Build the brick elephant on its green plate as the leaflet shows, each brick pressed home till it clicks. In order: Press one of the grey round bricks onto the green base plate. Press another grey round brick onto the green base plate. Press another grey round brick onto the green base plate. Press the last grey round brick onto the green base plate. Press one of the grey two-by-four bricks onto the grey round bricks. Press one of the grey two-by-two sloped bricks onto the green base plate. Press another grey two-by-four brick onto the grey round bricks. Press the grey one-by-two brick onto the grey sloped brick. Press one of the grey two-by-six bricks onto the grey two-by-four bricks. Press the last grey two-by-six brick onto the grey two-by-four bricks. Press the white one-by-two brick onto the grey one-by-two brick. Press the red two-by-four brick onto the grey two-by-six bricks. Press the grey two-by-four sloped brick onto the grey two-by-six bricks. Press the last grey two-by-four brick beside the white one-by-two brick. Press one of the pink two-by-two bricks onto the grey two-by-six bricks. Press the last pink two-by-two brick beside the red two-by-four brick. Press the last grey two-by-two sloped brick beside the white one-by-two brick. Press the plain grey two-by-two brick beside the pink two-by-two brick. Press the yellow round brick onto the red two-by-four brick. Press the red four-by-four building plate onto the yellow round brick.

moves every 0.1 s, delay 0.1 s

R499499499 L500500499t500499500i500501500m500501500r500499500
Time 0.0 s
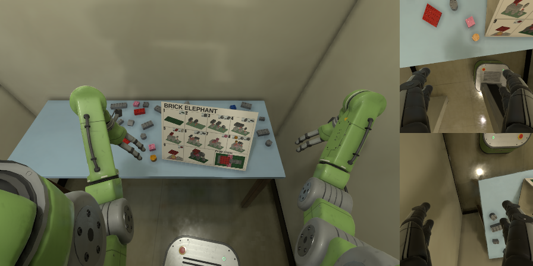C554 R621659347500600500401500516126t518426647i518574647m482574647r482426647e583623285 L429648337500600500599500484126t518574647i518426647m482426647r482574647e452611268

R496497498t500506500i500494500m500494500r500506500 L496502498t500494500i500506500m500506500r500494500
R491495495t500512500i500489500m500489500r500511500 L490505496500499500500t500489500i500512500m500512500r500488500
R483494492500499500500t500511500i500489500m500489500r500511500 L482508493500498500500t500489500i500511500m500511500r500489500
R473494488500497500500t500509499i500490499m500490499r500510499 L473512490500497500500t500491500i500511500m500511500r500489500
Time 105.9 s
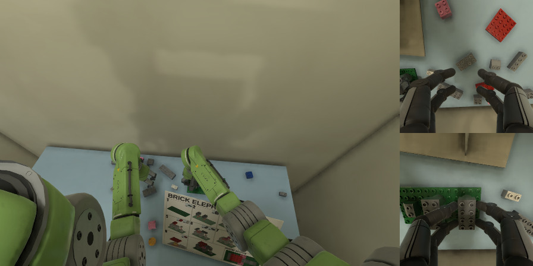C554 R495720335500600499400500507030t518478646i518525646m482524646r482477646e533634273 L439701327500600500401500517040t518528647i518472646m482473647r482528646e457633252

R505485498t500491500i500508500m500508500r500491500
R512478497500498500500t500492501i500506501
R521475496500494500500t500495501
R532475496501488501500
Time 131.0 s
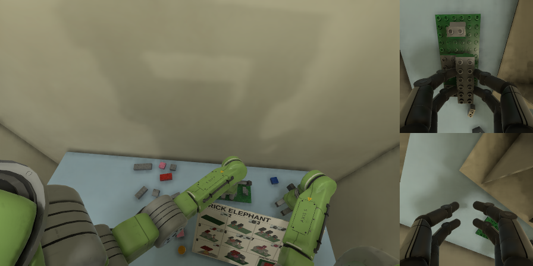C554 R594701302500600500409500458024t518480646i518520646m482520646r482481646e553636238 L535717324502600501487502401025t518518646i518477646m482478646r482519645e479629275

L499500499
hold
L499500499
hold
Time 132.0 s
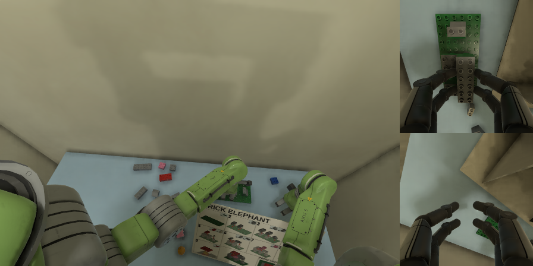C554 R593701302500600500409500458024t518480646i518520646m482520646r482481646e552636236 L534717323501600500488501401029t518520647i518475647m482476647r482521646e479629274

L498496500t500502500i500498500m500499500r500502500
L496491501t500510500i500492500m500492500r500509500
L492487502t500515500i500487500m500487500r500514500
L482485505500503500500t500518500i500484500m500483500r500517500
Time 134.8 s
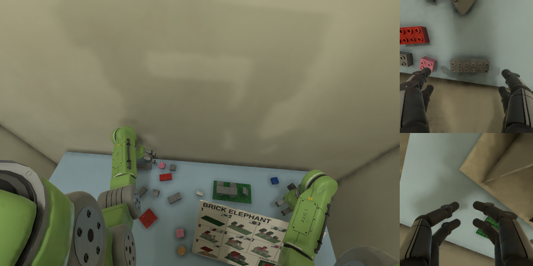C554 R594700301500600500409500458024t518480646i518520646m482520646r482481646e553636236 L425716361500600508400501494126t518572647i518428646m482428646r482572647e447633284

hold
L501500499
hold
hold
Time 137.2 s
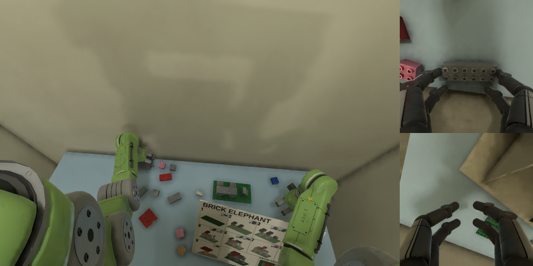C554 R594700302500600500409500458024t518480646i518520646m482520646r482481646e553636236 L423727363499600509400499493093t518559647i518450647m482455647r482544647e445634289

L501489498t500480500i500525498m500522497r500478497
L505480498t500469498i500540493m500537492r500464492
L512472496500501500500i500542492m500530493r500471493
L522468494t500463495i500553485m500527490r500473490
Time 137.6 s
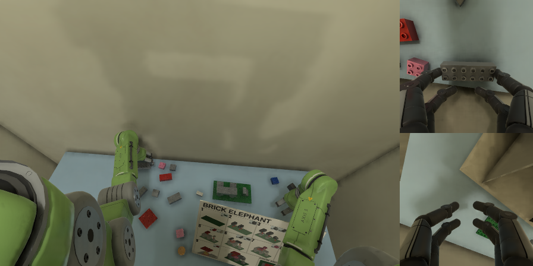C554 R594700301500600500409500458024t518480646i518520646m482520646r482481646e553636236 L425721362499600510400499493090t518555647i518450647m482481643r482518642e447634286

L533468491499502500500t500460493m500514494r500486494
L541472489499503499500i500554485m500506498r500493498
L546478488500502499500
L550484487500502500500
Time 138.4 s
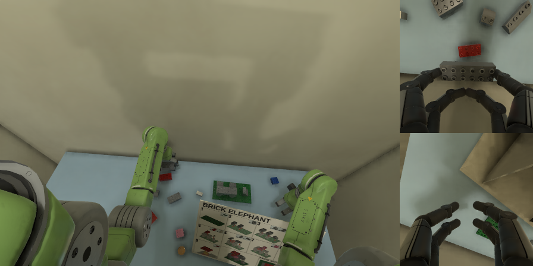C554 R593701302500600500409500458024t518480646i518520646m482520646r482481646e553636236 L462704353499600509400499500089t518554646i518450646m482493639r482506639e457632271

L553499486500503499500
L553500486
L552500486499502499500
L552500487499503499500
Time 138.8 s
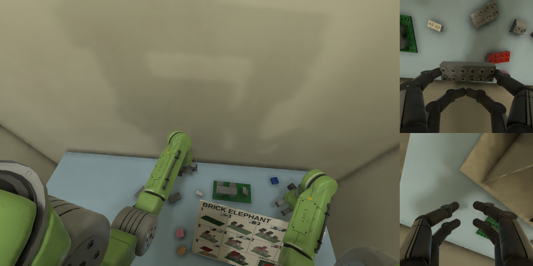C554 R593700302500600500409500458024t518480646i518520646m482520646r482481646e553636236 L485703347499600509400499503089t518554646i518450646m482493639r482506639e461632269

L553501486500503499500
L553501486500502499500
L553501486500502499500
L552502486500502499500
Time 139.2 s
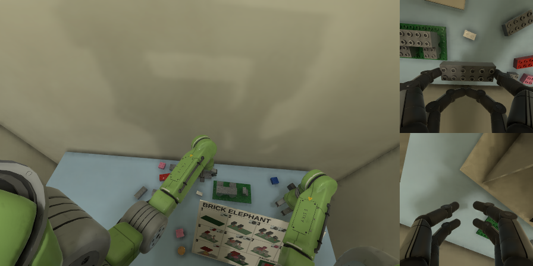C554 R593701302500600500409500458024t518480646i518520646m482520646r482481646e553636236 L508704342499600509400499506089t518554646i518450646m482493639r482506639e466631271

L551504486500503499500
L547504487
L540505489499502499500
L530507492
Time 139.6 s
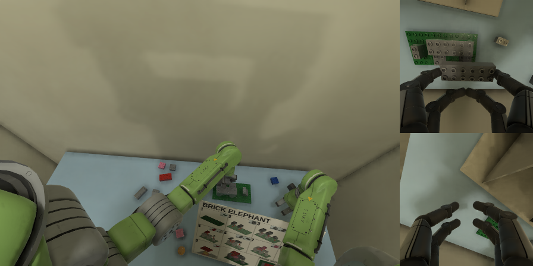C554 R593701302500600500409500458024t518480646i518520646m482520646r482481646e552636236 L529706337499600509400498509089t518554646i518450646m482493639r482506639e476629275

L519507494
L510505496
hold
L499500499
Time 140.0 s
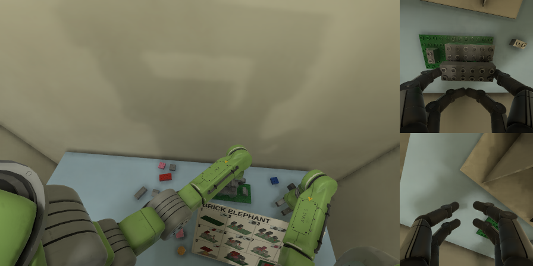C554 R593701301500600500409500458024t518480646i518520646m482520646r482481646e552636236 L537709335500600509401499510089t518554646i518450646m482493639r482506639e482628278

hold
hold
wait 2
L499499500
hold
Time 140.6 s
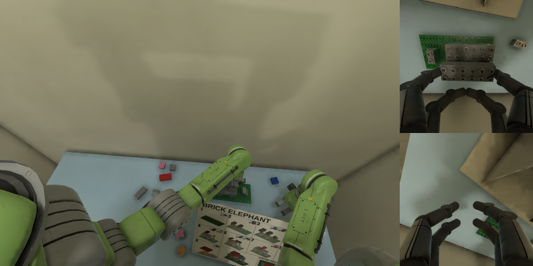C554 R593701302500600500409500458024t518480646i518520646m482520646r482481646e552636236 L537709335500600509401499510089t518554646i518450646m482493639r482506639e482628278

hold
hold
L497501501501500499500
L496503502
L496507501
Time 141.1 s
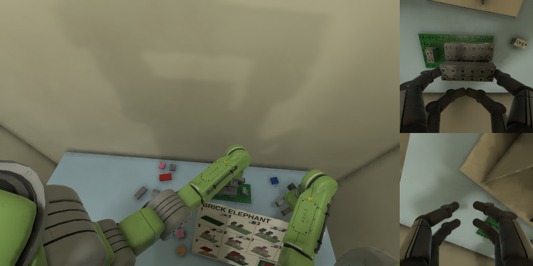C554 R593701302500600500409500458024t518480646i518520646m482520646r482481646e552636236 L536709335501600509401500510089t518554646i518450646m482493639r482506639e481629278

L498510500
L499510499
L499508498
L500505498
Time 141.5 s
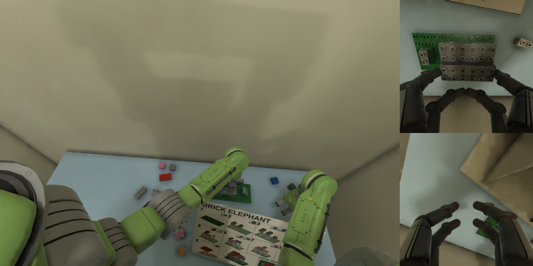C554 R593701302500600500409500458024t518480646i518520646m482520646r482481646e552636236 L536713335501600509401500510089t518554646i518450646m482493639r482506639e481629278

L499504498
hold
hold
L499500499501499499500
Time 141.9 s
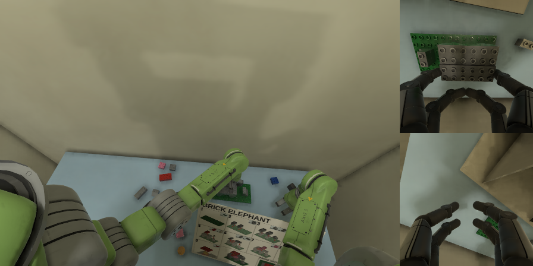C554 R593701302500600500409500458024t518480646i518520646m482520646r482481646e552636236 L536715335501600509401500510089t518554646i518449646m482493639r482506639e482630278

hold
hold
L499501500
L499501499
L499502498
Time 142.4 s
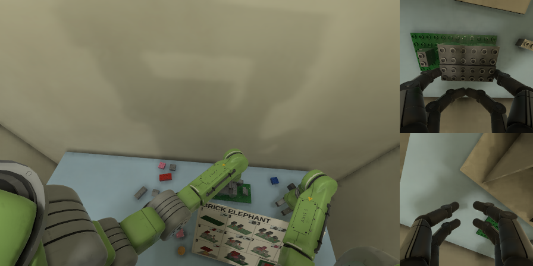C554 R593701302500600500409500458024t518480646i518520646m482520646r482481646e552636236 L536715335502599510400501510089t518554646i518450646m482493639r482506639e481630278

L498504498
L498507498
L497512497
L496516496
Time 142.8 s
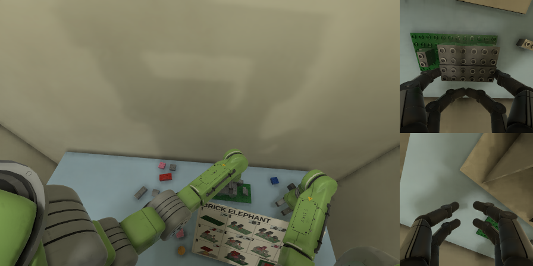C554 R593701302500600500409500458024t518480646i518520646m482520646r482481646e553636237 L536716336502599510400501510089t518554646i518450646m482493639r482506639e481630278

L495515496
hold
L496509497
L497505497
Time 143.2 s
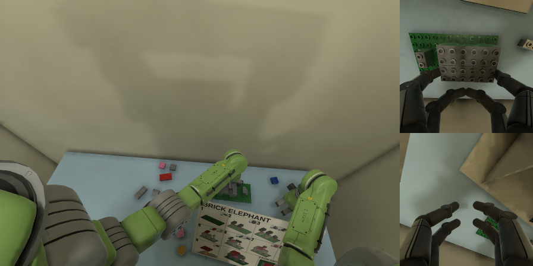C554 R593701302500600500409500458024t518480646i518520646m482520646r482481646e553636237 L536716336502599510400501509089t518554645i518449646m482493639r482506639e482630279

L498503498
L498502498
hold
L498502498
hold
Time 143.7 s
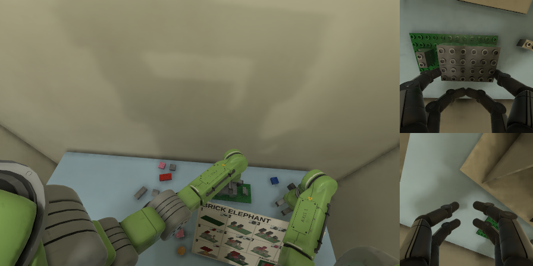C554 R593701302500600500409500458024t518480646i518520646m482520646r482481646e552636236 L536716335502599510400501509089t518554645i518449646m482493639r482506639e481630278

hold
Lt500480500i500529497m500503499r500498499
Lt500499500i500500501m500501500r500499500
Lt500501500i500499500m500499500r500501500
Lt500502500m500498500r500502500
Lt500502500i500500501m500498500r500502500
Lt500503500i500499500m500497500r500503500
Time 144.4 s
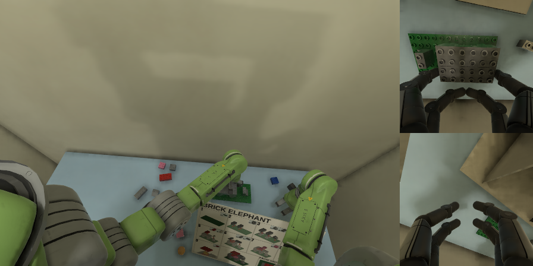C554 R593701302500600500409500458024t518480646i518520646m482520646r482481646e552636236 L535717335502599510400501509094t518556645i518446646m482492640r482507639e481631278

Lt500505500i500493500m500483504r500517504
Lt500508501i500488500m500469506r500531506
Lt500511501i500485500m500460506r500541506
Lt500505501i500491500m500466503r500535503
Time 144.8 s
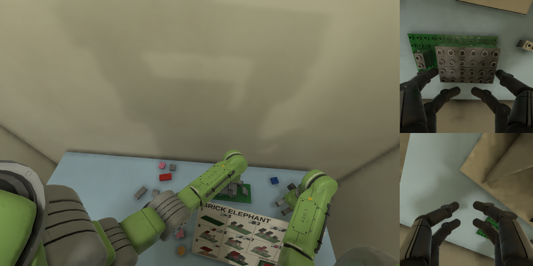C554 R593700302500600500409500458024t518480646i518520646m482520646r482481646e552636236 L535717335502599510400501509107t518562646i518439647m482476644r482523644e481631278

Li500498500m500479501r500522501
L500498499t500497500i500503500m500490499r500511499
Lt500496500i500504500
Lt500495500i500504500r500502500
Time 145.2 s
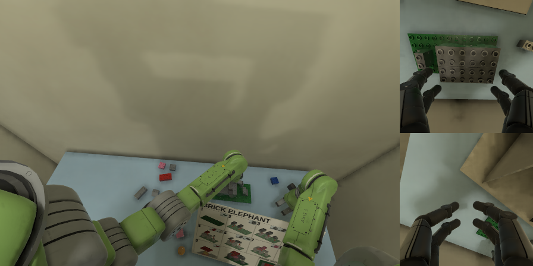C554 R593701302500600500409500458024t518480646i518520646m482520646r482481646e552636236 L536716335502599510400501509119t518566647i518432647m482442647r482558647e481631278

L499498500t500496500i500504500m500499500
L499496500t500497500i500504500
L499496499i500504500
L499496499
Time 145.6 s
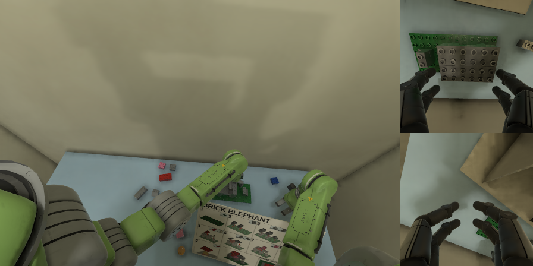C554 R593701302500600500409500458024t518480646i518520646m482520646r482481646e552636236 L536716335502599510400501509108t518561647i518437647m482441646r482560647e481630278

L499492499
L499487499
L499486499
L499488500
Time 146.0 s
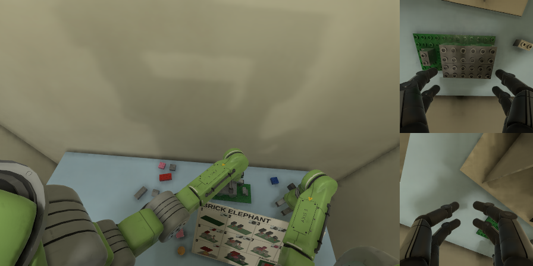C554 R593701302500600500409500458024t518480646i518520646m482520646r482481646e552636236 L535712335502599510400501509105t518560647i518440647m482440646r482560647e480630277

hold
hold
L500499499
hold
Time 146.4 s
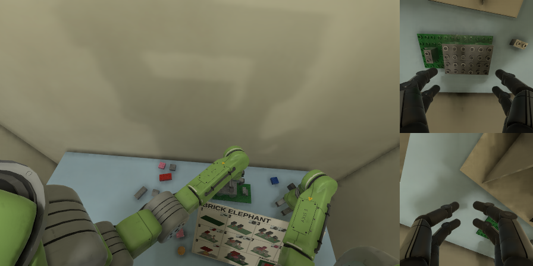C554 R593701302500600500409500458024t518480646i518520646m482520646r482481646e552636236 L536709335502599510400501509105t518560647i518440647m482440646r482560647e480629277

L498498499t500498500i500503500m500503500r500498500
L495494498t500492500i500508500m500509500r500492500
Re500499500 L490489497500501500500t500489500i500512500m500512500r500489500e492504494
L479488494500502500500t500490500i500512500m500512500r500489500
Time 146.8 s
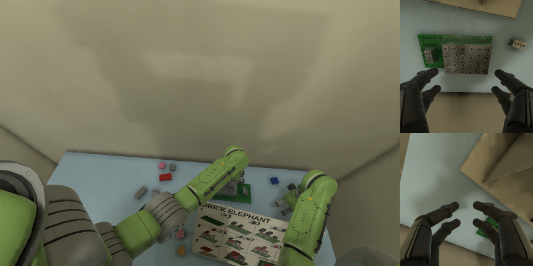C554 R593701302500600500409500458024t518480646i518520646m482520646r482481646e552636236 L535708335502599510400501509099t518557647i518443647m482444646r482557647e479629276

L467490492500504500500t500494500i500512500m500511500r500488500
L456494489499509500500t500496500i500505500m500505500r500495500
L450499487499512501500t500495500i500505500m500505500r500495500
L454507488499512501500t500497500i500501500m500501500r500499500
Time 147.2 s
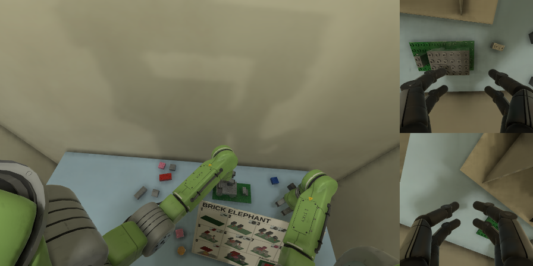C554 R593700302500600500409500458024t518480646i518520646m482520646r482481646e552635236 L522704331503599510401501517075t518547647i518456647m482457646r482544647e469631268

L461515490500511501500t500497500i500512499m500512499r500488499
L471523493500510501500i500502500m500501500r500498500
L481528495500509501500t500494500i500507500m500507500r500493500
L490524497500505501500t500497500i500496500m500496500r500503500
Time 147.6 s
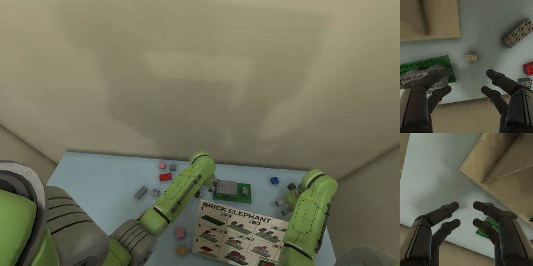C554 R594700302500600500409500458024t518480646i518520646m482520646r482481646e553635237 L506710327504600509406501534064t518543647i518463646m482464646r482537646e460634260

L496517498i500497500r500503500
L499508499m500496500
hold
L499500499
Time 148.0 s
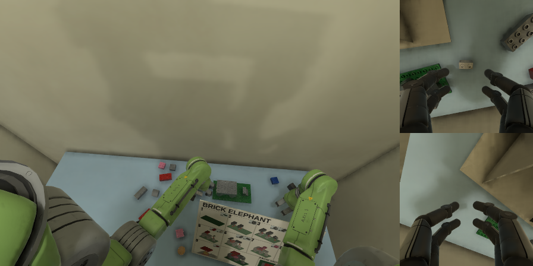C554 R593700302500600500409500458024t518480646i518520646m482520646r482481646e552635236 L503718326503600508407500538064t518540647i518461646m482461646r482539647e459636259

hold
L499501499t500497500i500503500m500503500r500497500
L500506499t500492500i500508500m500508500r500492500
L501512500t500488500i500512500m500512500r500488500
L501516500t500488500i500512500m500512500r500488500
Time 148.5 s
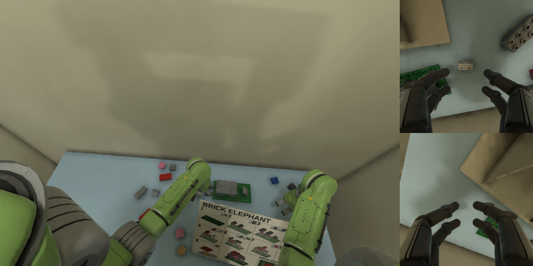C554 R593700302500600500409500458024t518480646i518520646m482520646r482481646e553635236 L503719326503600508407500538058t518536647i518463646m482463646r482537647e460636259

L500518499t500488500i500512500m500512500r500488500
L500513499t500498500i500502500m500501500r500498500
L500507499t500492498i500512497m500511497r500488497
L500503499t500482494i500525491m500525491r500475491
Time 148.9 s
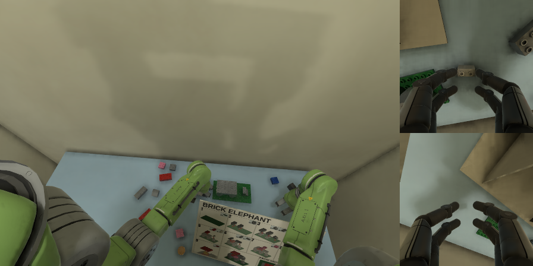C554 R593700302500600500409500458024t518480646i518520646m482520646r482481646e552635236 L503726327503600508407500538032t518523647i518476647m482476646r482524647e461637261

Lt500473488i500536482m500536482r500464482
Lt500474488i500536482m500528485r500472485
Li500535483m500517492r500483491
L499498499t500475489r500483492
L500493499t500473488i500537481m500519490r500481490
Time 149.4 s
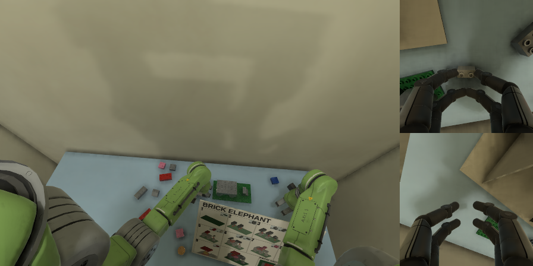C554 R593700302500600500409500458024t518480646i518520646m482520646r482481646e553635236 L503727327503600508407500538025t518520646i518479646m482495640r482505640e461638261

L501486500i500538481
L503480499500501500500
L504476498500504500500
L507475499500509500500
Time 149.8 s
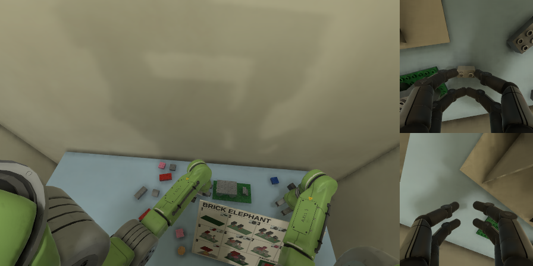C554 R593700302500600500409500458024t518480646i518520646m482520646r482481646e553635236 L504722326503600508408500538025t518519646i518479646m482495641r482505641e460637260

L510476499499513501500
L515477499499516501500
L519478499499518500500
L522481499499518500500
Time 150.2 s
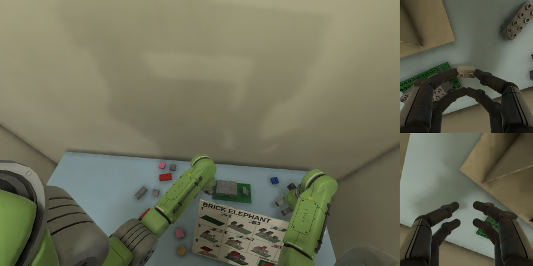C554 R593700302500600500409500458024t518480646i518520646m482520646r482481646e553635237 L509711326504600507416499554025t518519646i518478646m482495641r482505641e461634261

L524485499500518500500
L526490498500517500500
L528493498499517500500
L529495498499518500500
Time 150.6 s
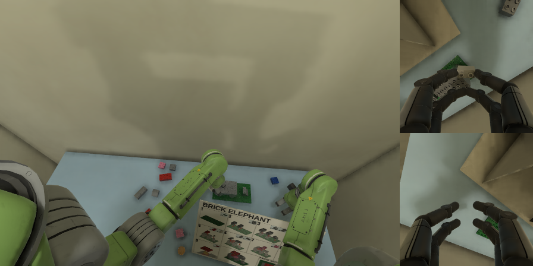C554 R593700302500600500409500458024t518480646i518520646m482520646r482481646e552635236 L519704326505600506434499575025t518519646i518478646m482495641r482505641e465633265

L528497498500518500500
L528499498500518500500
L529499498500517499500
L528499498500517499500
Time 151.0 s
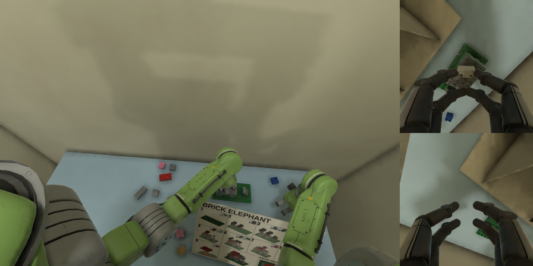C554 R593700302500600500409500458024t518480646i518520646m482520646r482481646e552635236 L532703325506600503457500590025t518519646i518478646m482495641r482505641e473632270

L528500498500518499500
L528500498500518499500
L528501498500517499500
L527502498500517499500
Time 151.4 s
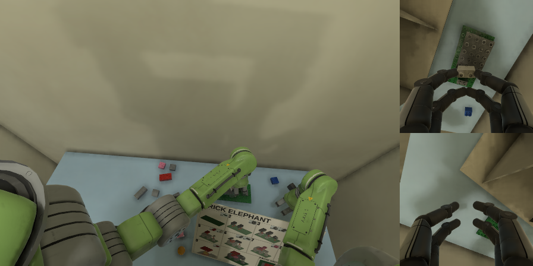C554 R593700302500600500409500458024t518480646i518520646m482520646r482481646e552635236 L545704325507600501482500598025t518519646i518478646m482495641r482505641e482630275

L525503498500516499500
L521504498501512499500
L516505499501509499500
L512507499500505499500
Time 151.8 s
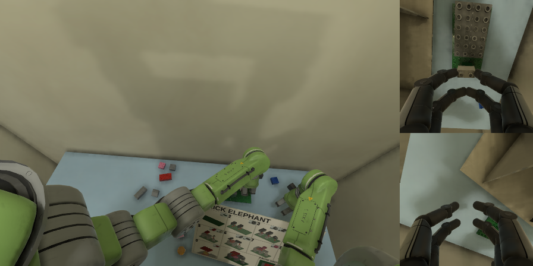C554 R593700302500600500409500458024t518480646i518520646m482520646r482481646e552635236 L556706324508600500505500600025t518519646i518478646m482495641r482505641e490627280

L509507499
L504504499
hold
hold
